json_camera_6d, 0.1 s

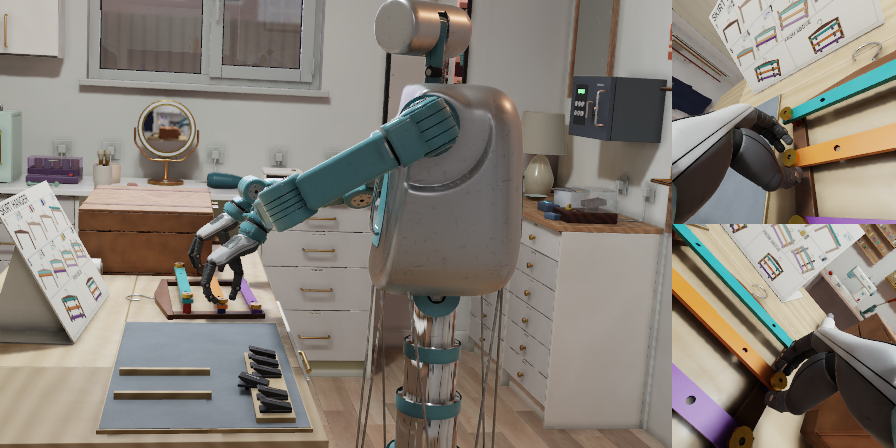R -315 108 2336, -5 99 16, -95 0 -31, 34, tips 15 22 124, 24 71 125, 7 72 125. L -249 157 2031, -6 99 15, 79 -5 62, 34, tips 15 -22 124, 24 -72 125, 6 -71 125. Base. Camera 530, 5 -99 -15
{"right": {"position": [-0.315, 0.108, 2.336], "rotation": [0.305, 0.171, -0.937, -0.951, 0.003, -0.310], "gripper": 0.034, "thumb": [0.015, 0.022, 0.124], "index": [0.024, 0.071, 0.125], "middle": [0.007, 0.072, 0.125]}, "left": {"position": [-0.249, 0.157, 2.031], "rotation": [-0.614, -0.156, 0.774, 0.787, -0.047, 0.615], "gripper": 0.034, "thumb": [0.015, -0.022, 0.124], "index": [0.024, -0.072, 0.125], "middle": [0.006, -0.071, 0.125]}, "base": [0.000, 0.000, 0.000]}

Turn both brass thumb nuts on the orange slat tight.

{"right": {"position": [-0.317, 0.108, 2.338], "rotation": [0.474, 0.163, -0.865, -0.879, 0.026, -0.476], "gripper": 0.034, "thumb": [0.015, 0.022, 0.124], "index": [0.024, 0.071, 0.125], "middle": [0.007, 0.072, 0.125]}, "left": {"position": [-0.249, 0.158, 2.031], "rotation": [-0.747, -0.144, 0.649, 0.662, -0.074, 0.746], "gripper": 0.034, "thumb": [0.015, -0.022, 0.124], "index": [0.024, -0.072, 0.125], "middle": [0.006, -0.071, 0.125]}, "base": [0.000, 0.000, 0.000]}
